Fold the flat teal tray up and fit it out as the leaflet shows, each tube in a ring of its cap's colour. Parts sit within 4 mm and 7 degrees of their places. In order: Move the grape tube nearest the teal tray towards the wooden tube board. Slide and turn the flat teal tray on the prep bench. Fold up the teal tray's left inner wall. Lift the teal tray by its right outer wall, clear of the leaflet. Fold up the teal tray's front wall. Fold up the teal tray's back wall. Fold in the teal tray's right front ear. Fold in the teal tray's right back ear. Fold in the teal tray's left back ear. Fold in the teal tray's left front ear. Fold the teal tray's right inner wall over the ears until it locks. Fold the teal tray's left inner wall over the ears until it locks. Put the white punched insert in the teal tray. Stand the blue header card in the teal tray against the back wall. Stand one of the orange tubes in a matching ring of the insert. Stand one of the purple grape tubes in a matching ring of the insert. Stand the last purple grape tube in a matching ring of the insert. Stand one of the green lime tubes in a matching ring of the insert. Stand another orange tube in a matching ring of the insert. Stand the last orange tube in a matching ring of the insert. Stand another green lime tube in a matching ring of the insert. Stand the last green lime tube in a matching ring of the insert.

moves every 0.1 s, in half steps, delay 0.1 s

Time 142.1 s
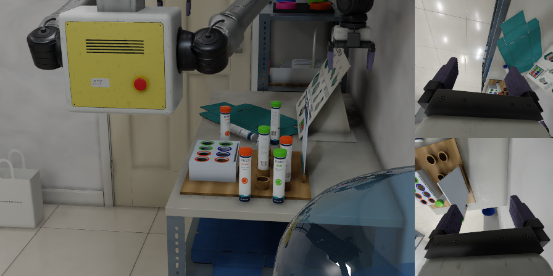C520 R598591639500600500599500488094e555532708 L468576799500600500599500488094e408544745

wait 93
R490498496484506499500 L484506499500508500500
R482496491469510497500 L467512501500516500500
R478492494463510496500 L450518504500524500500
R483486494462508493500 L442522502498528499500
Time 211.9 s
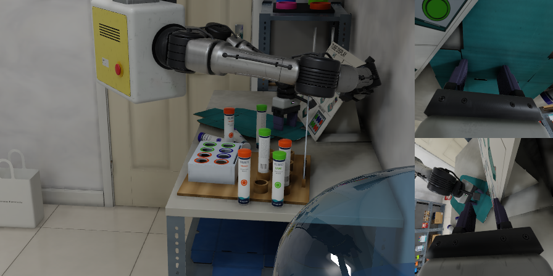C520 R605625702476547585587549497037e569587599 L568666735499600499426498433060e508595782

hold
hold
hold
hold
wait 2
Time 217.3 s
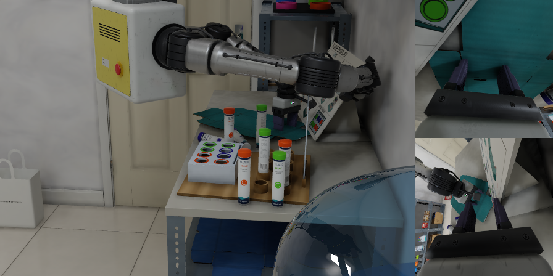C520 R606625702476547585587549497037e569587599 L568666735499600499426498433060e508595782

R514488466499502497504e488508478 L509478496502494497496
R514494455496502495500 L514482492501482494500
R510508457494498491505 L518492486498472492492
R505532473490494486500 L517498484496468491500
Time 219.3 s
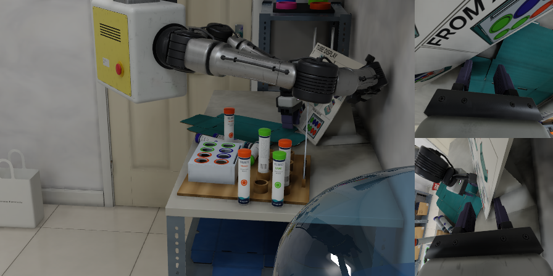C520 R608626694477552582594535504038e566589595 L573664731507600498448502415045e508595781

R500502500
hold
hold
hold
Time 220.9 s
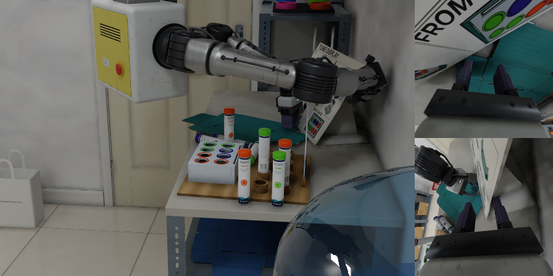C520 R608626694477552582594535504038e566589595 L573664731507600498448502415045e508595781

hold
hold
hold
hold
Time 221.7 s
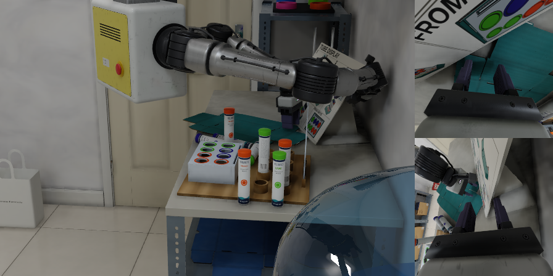C520 R608626694477552582594535505038e566589595 L573664731507600498448502415045e508595781

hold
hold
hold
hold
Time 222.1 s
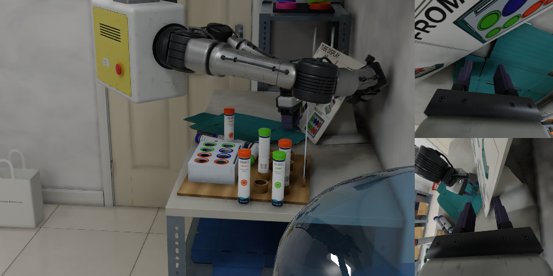C520 R608626694477552582594535505038e566589595 L573664731507600498448502415045e508595781

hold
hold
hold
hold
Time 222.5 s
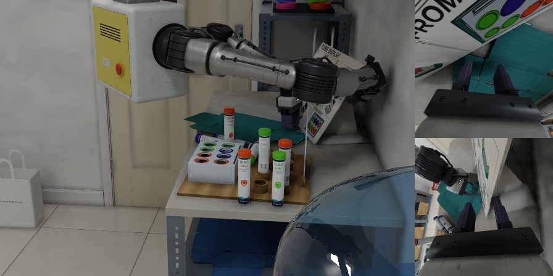C520 R608626694477552582594535505038e566589595 L573664731507600498448502415045e508595781

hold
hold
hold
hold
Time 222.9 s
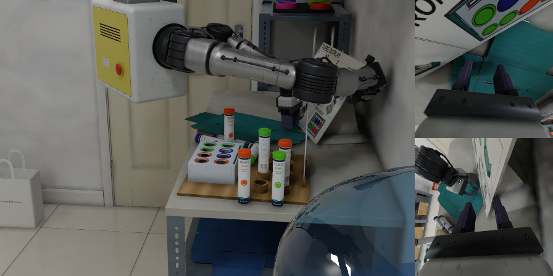C520 R608626694477552582594535505038e566589595 L573664731507600498448502415045e508595781

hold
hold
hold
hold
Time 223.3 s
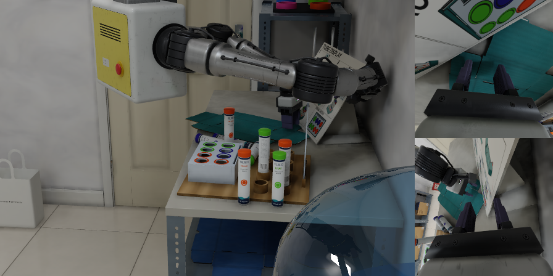C520 R608626694477552582594535505038e566589595 L573664731507600498448502415045e508595781

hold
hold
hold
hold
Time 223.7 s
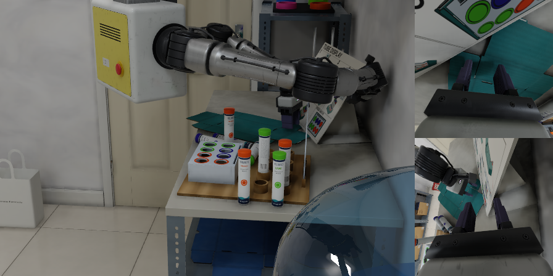C520 R608626694477552582594535505038e566589595 L573664731507600498448502415045e508595781

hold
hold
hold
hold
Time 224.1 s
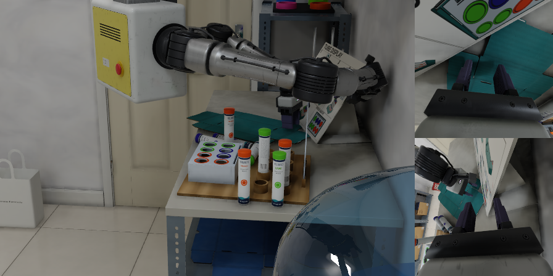C520 R608626694477552582594535505038e566589595 L573664731507600498448502415045e508595781

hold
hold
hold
L505500489499486494490
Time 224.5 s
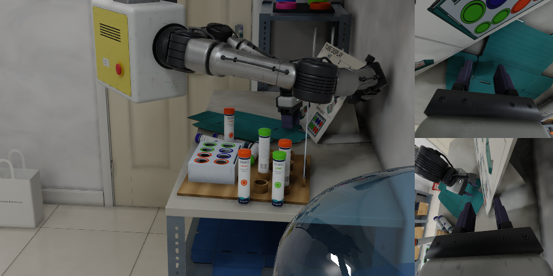C520 R608626694477552582594535505038e566589595 L573664731507600498448502415045e508595781

L509502475498470492500
L510502469496464491500
L510500469496464491500e510496480
L510500469496466491500
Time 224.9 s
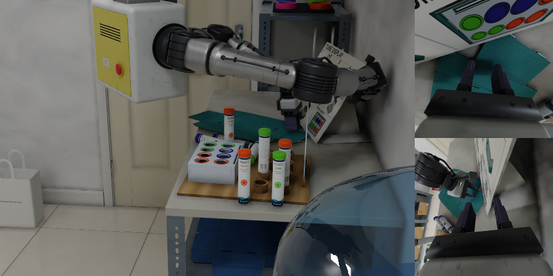C520 R608626694477552582594535505038e566589595 L575664725514599498470503405035e510595778

L512500470497464489500
L509502470497464489500
L509500470496464491500
L510502473496464491500
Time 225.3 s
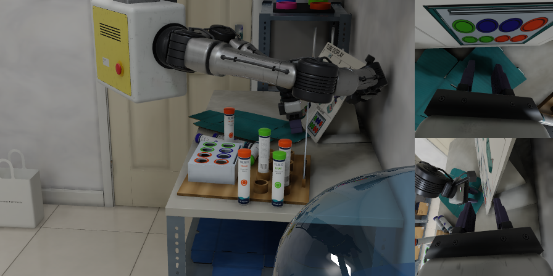C520 R608626694477552582594535505038e566589595 L577664718521598501497502400035e511596773

L510506476496468491500
L506516483497478493500
L502526489499490497500
L498530496
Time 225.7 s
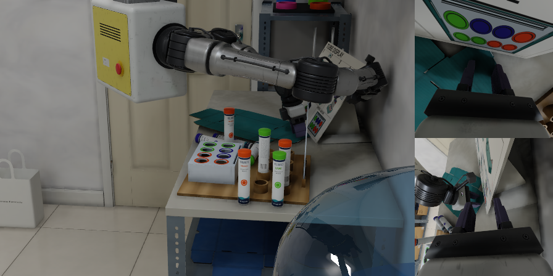C520 R608626694477552582594535505038e566589595 L578666714526597504514500401035e512598769

L494536499
L493536500
hold
hold
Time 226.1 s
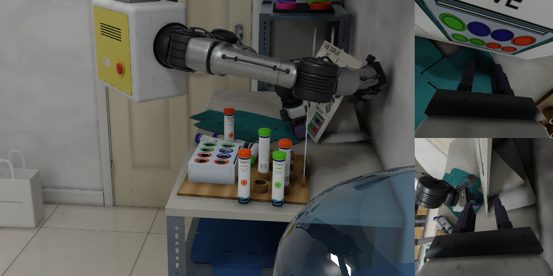C520 R608626694477552582594534505038e566589595 L578667714525597503514499401034e512599769

hold
hold
hold
hold
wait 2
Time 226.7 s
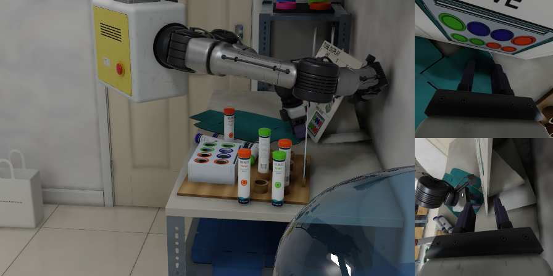C520 R608626694477552582594534505038e566589595 L578667714525597503514499401034e512599769

hold
hold
hold
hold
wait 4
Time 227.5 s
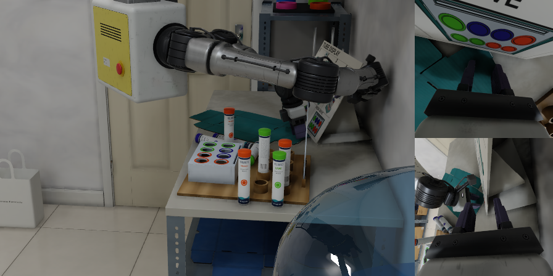C520 R608626694477552582594534505038e566589595 L578667714525597503514499401034e512599769

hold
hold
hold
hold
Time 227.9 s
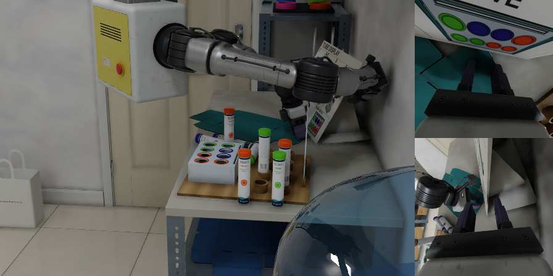C520 R608626694477552582594534505038e566589595 L578667714525597503514499401034e512599769

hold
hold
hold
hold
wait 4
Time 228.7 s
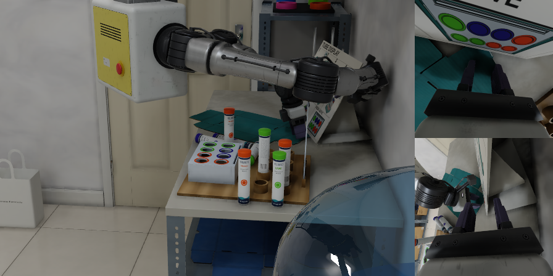C520 R608626694477552582594535505038e566589595 L578667714525597503514500401034e512599769

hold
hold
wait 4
R497504512500500500503
R497504524
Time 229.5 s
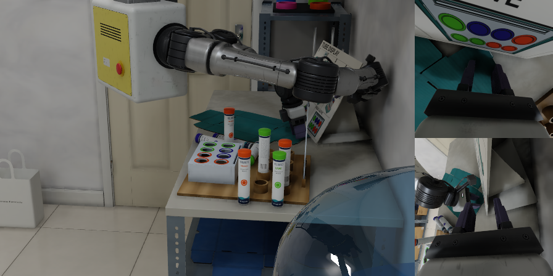C520 R608626694477552582594534504038e566589595 L578667714525597503514499401034e512599769

R498506529
R499506528e512494522
R498506527e511498521
R498504522e508500517
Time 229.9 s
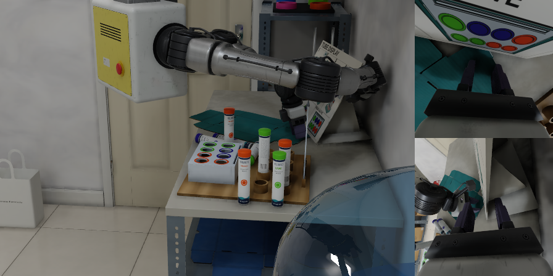C520 R609627701477552582594534505041e569589600 L578667714525597503514499401034e512599769

R497506512
hold
hold
R497500498499500502491
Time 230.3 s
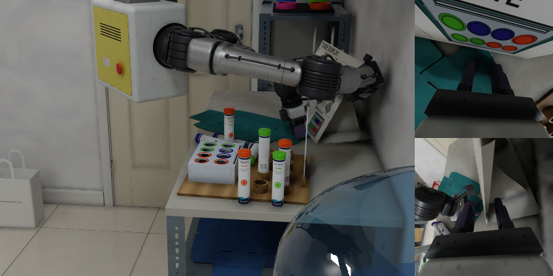C520 R609627703477552582594534505041e570589601 L578667714525597503514499401034e512599769

hold
hold
hold
hold
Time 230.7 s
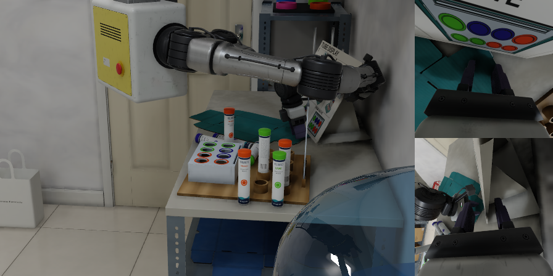C520 R609627703477552582594535505035e570589602 L578667714525597503514499401034e512599769

R498502499500500500491
hold
R497502501500500500491
R496502500
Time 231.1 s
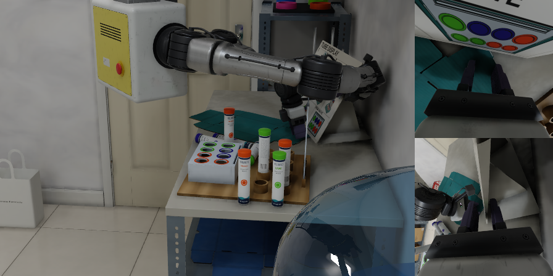C520 R609627703477552582594535505017e570589602 L578667714525597503514500401034e512599769

R497502498500500500492
hold
R493500500500500500496
hold
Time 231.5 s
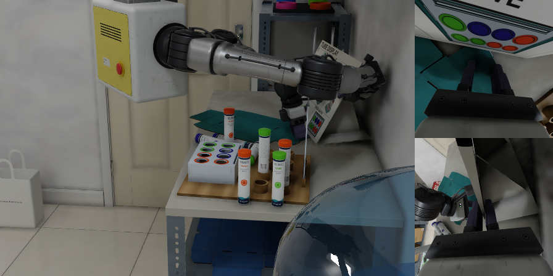C520 R609627703477552582593535504008e570589602 L578667714525597503514500401034e512599769

hold
R490500501
R484496499500500496497
R475490499500500496497
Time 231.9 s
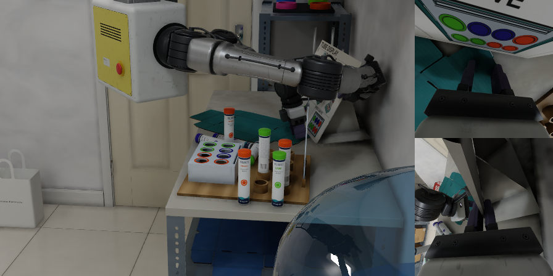C520 R609627703477552582593536504007e570589601 L578666713524597503514500401034e512599769

R468490499500498496497
R465492500500498496497
R464494501501498491500 L497538508
R458496503502498485500
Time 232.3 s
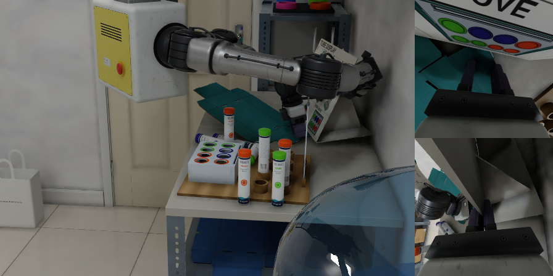C520 R605624702477552582593535503006e568588598 L578665713524597501513497401034e512599770

R501506503499500502500 L492504497502500501500
R512510503 L494504499500500500500
L494500499
hold
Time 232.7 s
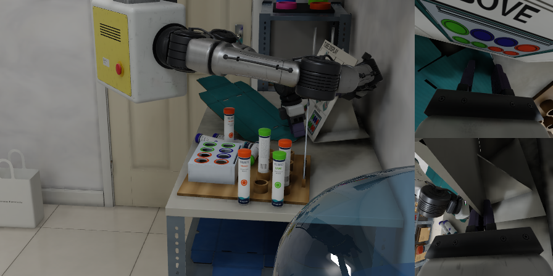C520 R605624702475551582592539504004e569588599 L576665713523597499513496401035e512599770

hold
R503504499501502494500
hold
hold
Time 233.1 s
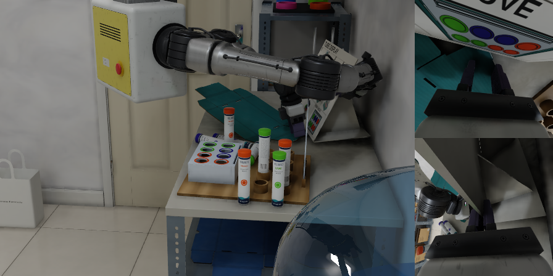C520 R606624702475551582592539503005e569588599 L577665713524597500513497401035e512599770

hold
R500502500
hold
hold
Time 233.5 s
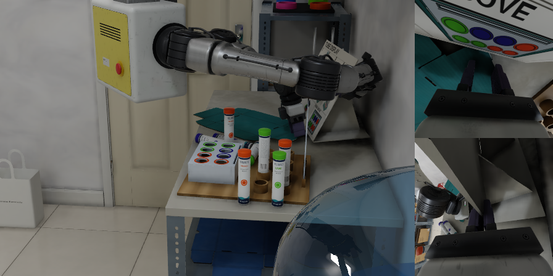C520 R606624702475551583592539503005e568588599 L577665713524597500513497401035e512599770

hold
hold
hold
hold
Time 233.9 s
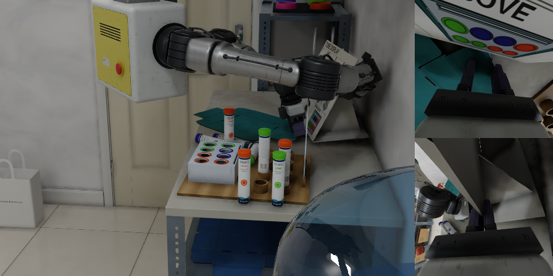C520 R606624702475551583592539503005e568588599 L577665713523597500513497401035e512599770

hold
hold
hold
hold
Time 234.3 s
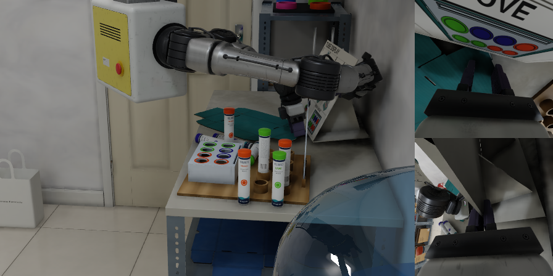C520 R606624702475551583592539503005e568588599 L577665713523597500513497401035e512599770

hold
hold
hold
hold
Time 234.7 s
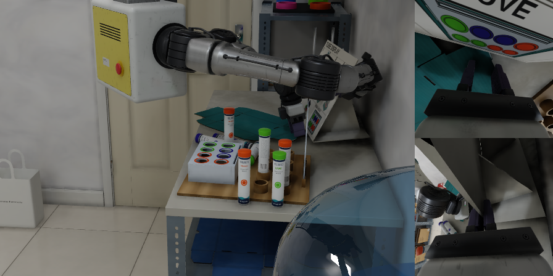C520 R606624702475551583592539503005e568588599 L577665713523597500513497401035e512599770

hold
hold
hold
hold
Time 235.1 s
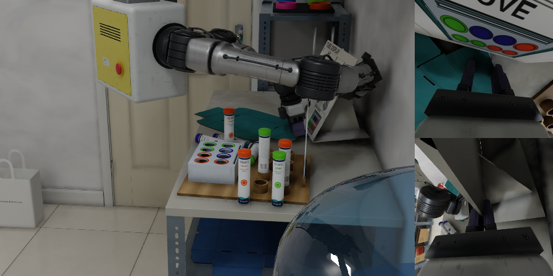C520 R605625702475551583592539503005e568588599 L577665713523597500513497401035e512599770

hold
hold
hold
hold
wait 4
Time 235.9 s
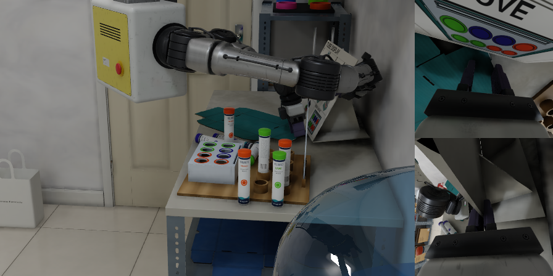C520 R605625702475551582592539503005e568588599 L577665713524597500513497401035e512599770

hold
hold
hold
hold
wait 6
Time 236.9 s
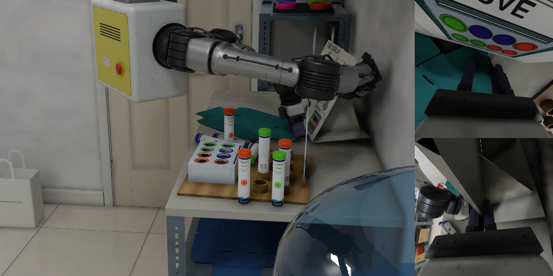C520 R606625702475551582592539503005e568588599 L577665713523597500513497401035e512599770

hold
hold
Re501482498
Re501474498
Re503472502
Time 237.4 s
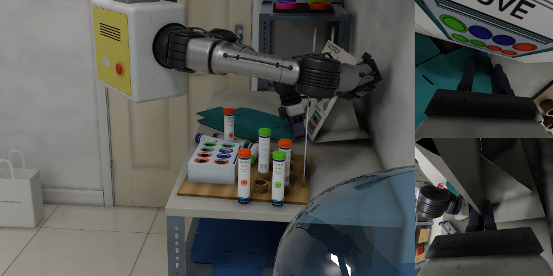C520 R605625702475551583592539503005e569586599 L577665713523597500513497401035e512599770

Re503470502
hold
hold
hold
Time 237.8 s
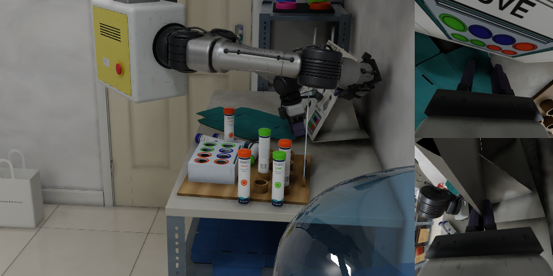C520 R606624702476551583592539503007e569582600 L577664713523597500512497401034e512598771

hold
R493504503
hold
hold
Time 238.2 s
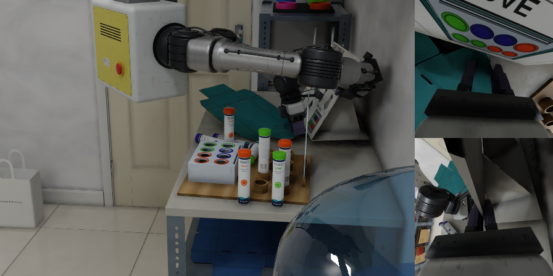C520 R606624702476550583592539503007e569582600 L577664713523597499512496401034e511598771

hold
L487498506
L473486514503500499500
L466478524503506499500
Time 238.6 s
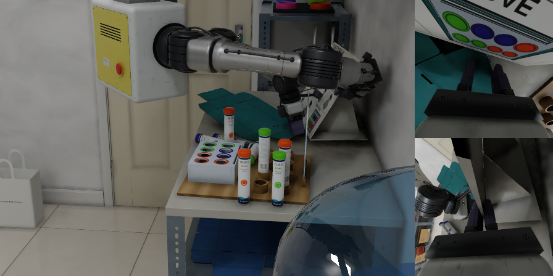C520 R606624702475550583592540503008e569582600 L574663714523597500512497401035e511597774

R499504502 L471476527501512498497
R494504510498498492500 L478484531499522497500
R486504519497496493500 L480494532498532496495e480488547
R483504524499496494500e504510509 L482502533498536496500
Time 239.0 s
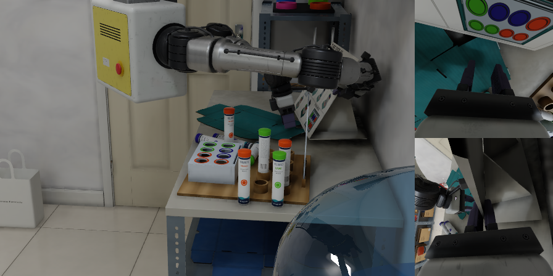C520 R604624704474551582591540504007e570582601 L569659721525597496496496400033e507594784

R481504526499494494500e504508509 L482502536499536497495
R480506525e506504513 L483502534498536499500
R480504525500496493500e506500513 L483502534498536499497
R479504527500494493500e506502513 L482502533498538496500
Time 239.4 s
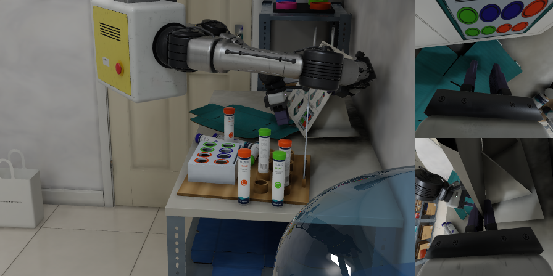C520 R600624709471550581591541507006e571584604 L565659728524596488469496405025e502593793

R480504528499494494500e504512512 L481502535498538496500
R480504525499496494500e504512512 L480502537499536497500
R480504525500496493500e507502516 L482502536499536497496
R481504526500496493500e507498516 L483504534497536498500
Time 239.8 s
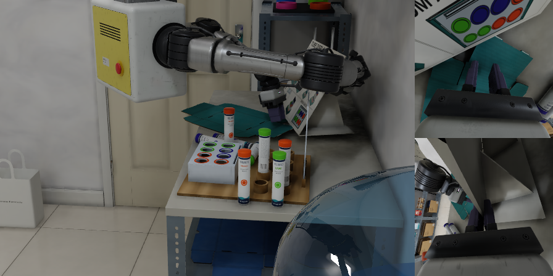C520 R596625714467550580590542511006e572586607 L561660736523595480444496417021e496593801

R483504524500496496500e507498516 L481502535497536498497
R481504526499494494500 L480502537499536497500
R480502525499494494500 L481502535499536497500
R481502523500496496500 L482500533498536496500
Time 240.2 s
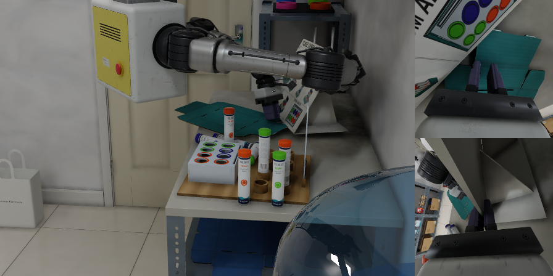C520 R592625720463550578589544514005e574586611 L557660744518595473424496435018e490594808

R483504524500496496500 L481502535498538496496
R481504526500496496500 L481502535499538497500
R485502521501496494500 L482502536499536497497
R491500511 L481502535499536497500
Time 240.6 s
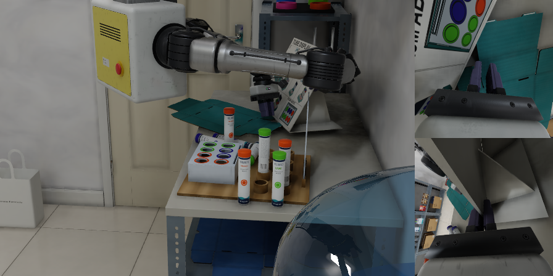C520 R588625725460549577588545517005e575587615 L553660751512594468409498459011e484595813

R497500505 L481504535497536498500e477498519
L481502535497536498500e482500514
R502502501 L482502536499538497500
R503502499499500494500 L481502538499538497500
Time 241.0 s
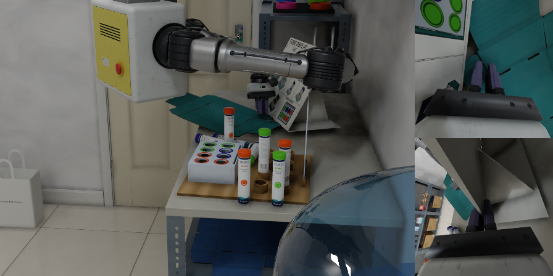C520 R587625725460549577588544517005e575587615 L549661759504593464401499485011e480595816

L480502537498536496496
L480502537498536496500
R500502500 L481502535499538497489
L482502536499536497500
